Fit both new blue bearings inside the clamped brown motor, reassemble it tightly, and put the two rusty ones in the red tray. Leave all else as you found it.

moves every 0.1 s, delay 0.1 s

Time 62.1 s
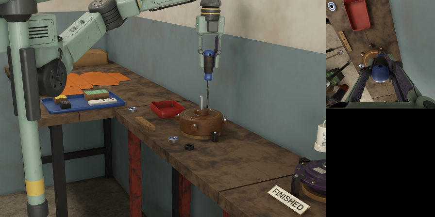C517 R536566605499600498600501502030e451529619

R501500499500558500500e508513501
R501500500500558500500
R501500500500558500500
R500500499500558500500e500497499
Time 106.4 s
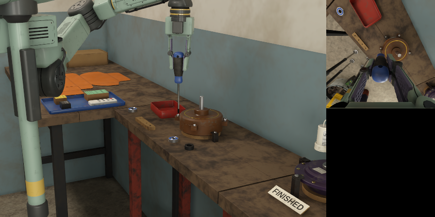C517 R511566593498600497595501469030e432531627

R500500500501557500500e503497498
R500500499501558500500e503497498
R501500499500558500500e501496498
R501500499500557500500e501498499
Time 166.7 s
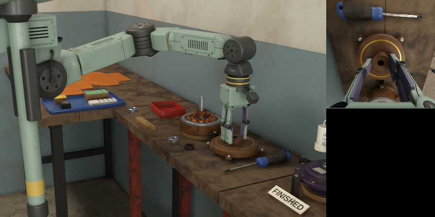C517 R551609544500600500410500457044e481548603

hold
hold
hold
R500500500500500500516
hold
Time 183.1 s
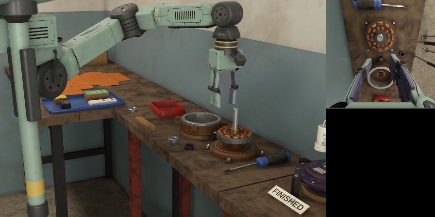C517 R542585561500600500410500457045e467534611

R476498547
R478508543
R482521536
R491536520
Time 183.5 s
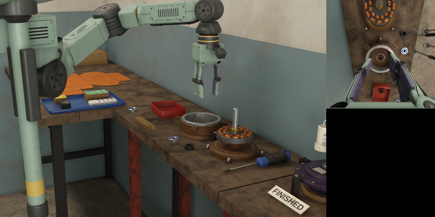C517 R532585581501600500410500457045e452535622

R498546506
R500545500
R500538499
R500528500
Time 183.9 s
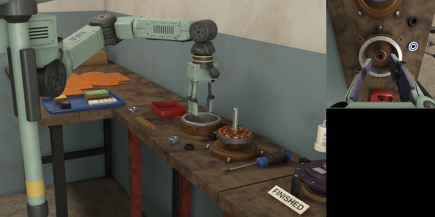C517 R529603586500600500410500457045e448543626

R500519500
R500509500
R500503500
hold
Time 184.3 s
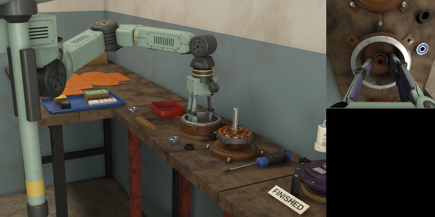C517 R529612586500600500410500457045e449547627

R500500500500500500460
R500499500500500500460
R500499500500500500460
R500500500500500500460
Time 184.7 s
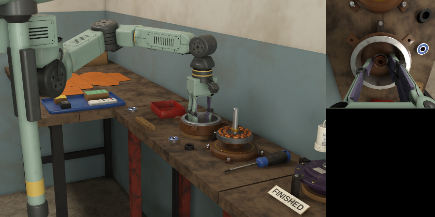C517 R529612586500600500410500457039e449548627

R500500500500500500464
hold
hold
hold
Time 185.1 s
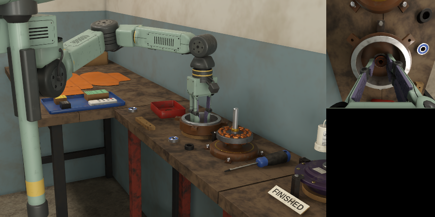C517 R529612586500600500410500457030e449547627

hold
hold
R499493499
R499484499
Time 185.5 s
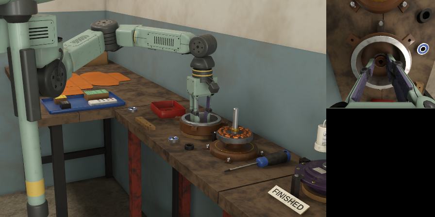C517 R529612586500600500410500457029e449547627

R500474500
R500469501
R499466504
R495465510
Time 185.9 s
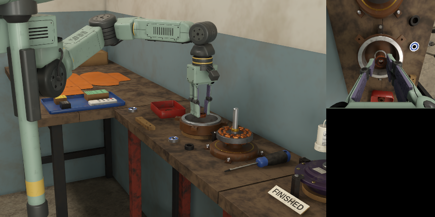C517 R529600586500600500410500457029e448543626

R488474525
R482489539
R479497548500501500500
R478499549500502500500
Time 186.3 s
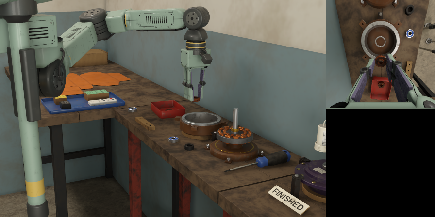C517 R523591598500600500410500457029e440539628

R478499549500503500500
R478500548501504500500
R478500547501504501500
R477499548500504501500
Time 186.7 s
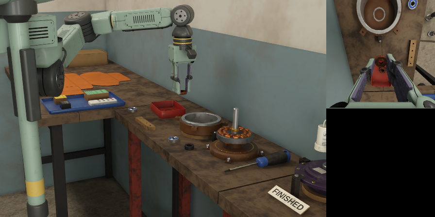C517 R514591619500600500407500462029e426541632

R479498546500504500500
R480499544501503500500
R482502540501502500500
R485505532
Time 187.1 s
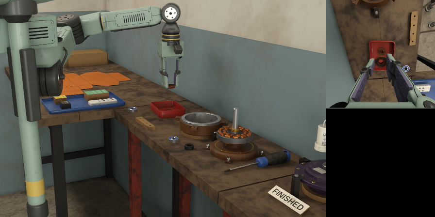C517 R504591639500600500406500467029e416544633

R490508522
R494511513
R498508505
hold
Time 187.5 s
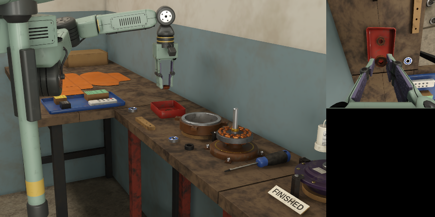C517 R500594647500600500406500467029e412546634

R500500500
hold
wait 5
R501510498500501500500
R502521496
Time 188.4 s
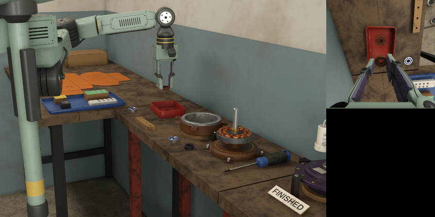C517 R500595648500600500406500467029e412546634

R503528496500501500500
R502530497500501500500
R501528498
R500526499
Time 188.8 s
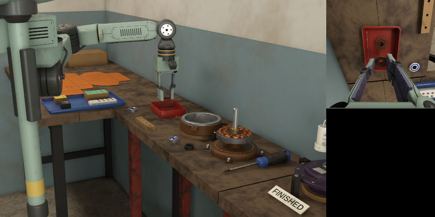C517 R501607646500600500405500469029e412552635

R500519500
R500514500500500500510
R500507500500500500508
hold
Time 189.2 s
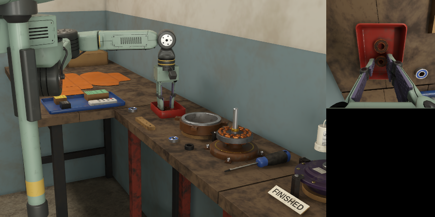C517 R501615646500600500405500469032e412556636

hold
hold
hold
R500487500
R500473500500500500508
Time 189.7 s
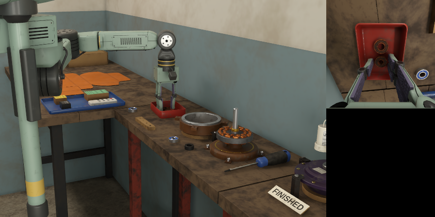C517 R501615646500600500405500469037e412556636

R500462500
R500456500
R500452499
R500450496500499500500
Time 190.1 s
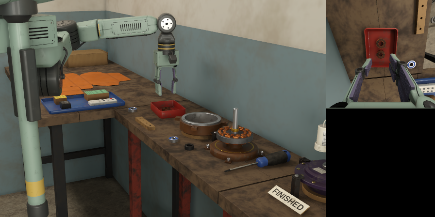C517 R501597646500600500405500469045e412549634

R501455486500495500500
R502463473500493500500
R503478460500492500500
R503492452500492500500
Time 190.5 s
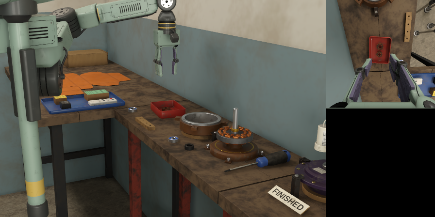C517 R502579637501600501408501462045e413539632

R503500449499492501500
R503502449499492501500
R504503447499491500500
R503502447499491500500
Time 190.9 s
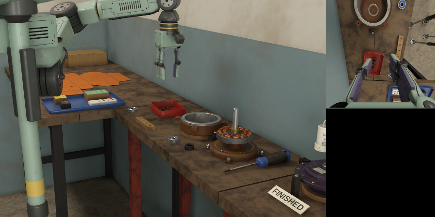C517 R503579615500600501413500451045e415534630

R503502448499492500500
R503502448499492500500e518494496
R504502447499492500500e525505500
R504502447500492500500e528504498
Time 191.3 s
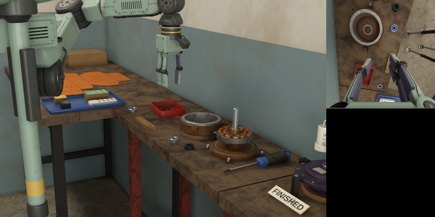C517 R505580593500600500420500440045e421530628

R504505448500495500500e528500495
R503510452e531509497
R502523461e529517500
R502535474
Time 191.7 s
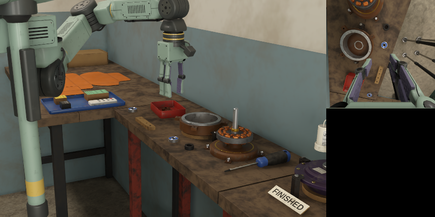C517 R506583571500600501424500435045e434532627

R501537487
R500535495
R500527499
R500520500
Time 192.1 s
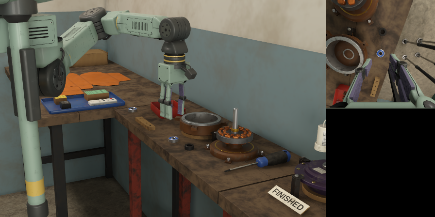C517 R507599566499600501424500435045e441538627

R500510501
hold
hold
hold
R500510500
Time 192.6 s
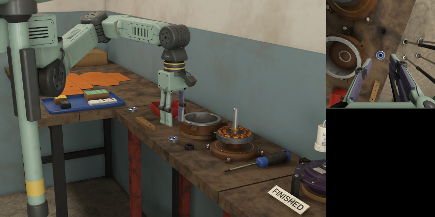C517 R507602566500600500424500435045e441541628

R500521500
R500526500
R500525500
R499520500
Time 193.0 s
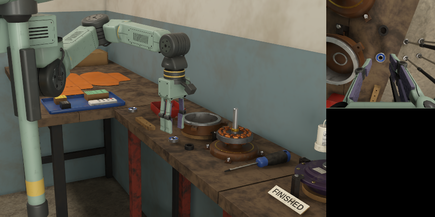C517 R507610566500600500424500436045e442544629

R500515500
R500507500
R500502500
hold
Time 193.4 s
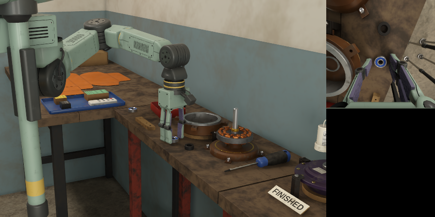C517 R507616566500600500424500436045e443547629

R500500500500499500460
R500500500500499500460
R500500500500500500460
R500500500500501500460
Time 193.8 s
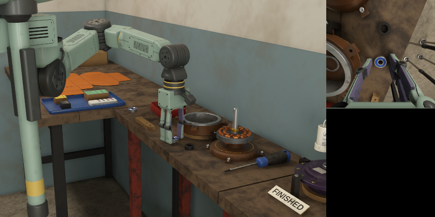C517 R507616566500600500424500435041e443547629

hold
hold
hold
hold
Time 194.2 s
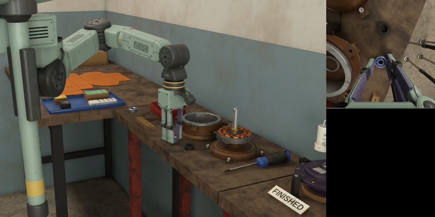C517 R507616566500600500424500436030e443547629

hold
hold
R500488500
R500475501
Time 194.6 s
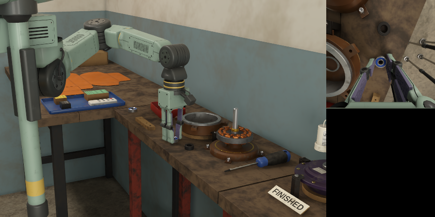C517 R507616566500600500424500435029e443547629

R502464502500502500500
R506462505500506500500
R517467514500509500500
R528477523500510500500
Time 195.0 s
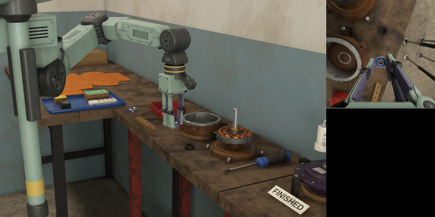C517 R508603567500600500421500439029e441541628

R535488529500511500500
R538497531500511500500
R534507528500509500500
R529515524501506499500
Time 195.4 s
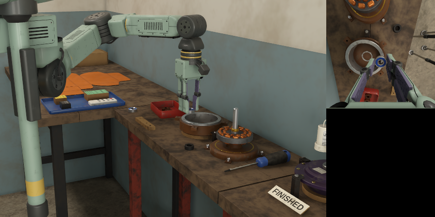C517 R522596579499600499412499452029e445542627

R517523515501503499500
R506527505
R501524500
R500518500
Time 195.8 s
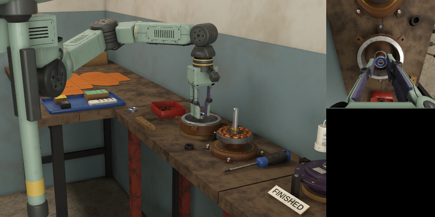C517 R530605586500600500410500457029e449547627

R500509500
hold
hold
R500500500
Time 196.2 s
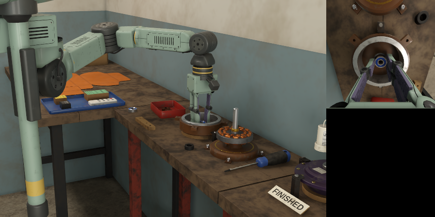C517 R529609586500600500410500457029e449549627

R500500500499500500500
R500501500495500498500
R500503501491500496500
R500504501493500496500
R500504501
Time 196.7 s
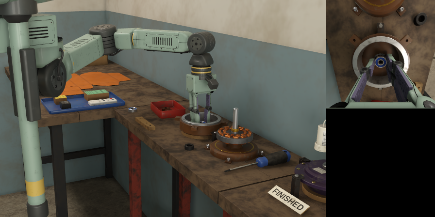C517 R530610586503600493410500457029e446552629

R500503500
R500502501
R499501502502500501500
R499501502503500502500
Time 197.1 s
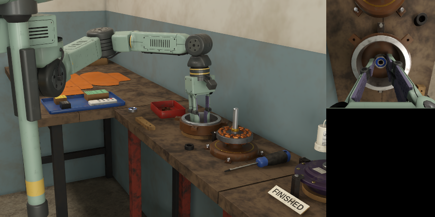C517 R529611586505599491410500457029e445554630

R500501500505500502500
R501501500506500503500
R501502499505500502500
R501504499503500501500
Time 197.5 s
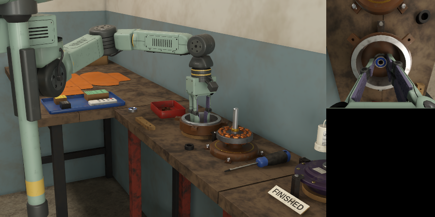C517 R530612586501600497410500457029e448551628

R500507499
R500509500
R500507500
R500503500
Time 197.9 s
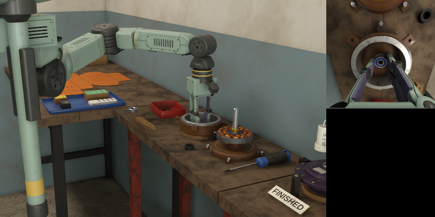C517 R530612586501600500410501457029e449551627

R500500500
R500498500
hold
hold
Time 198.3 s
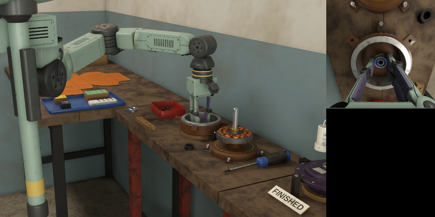C517 R530612586501600500410501457029e449550627

R500498500500500500510
hold
hold
hold
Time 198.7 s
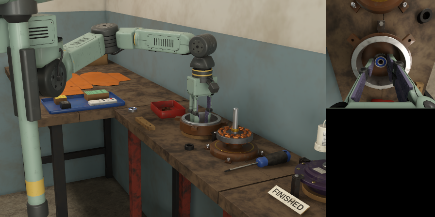C517 R530611586501600500410501457037e449550627

R500498499
R500494499
R500493500500500500474
hold
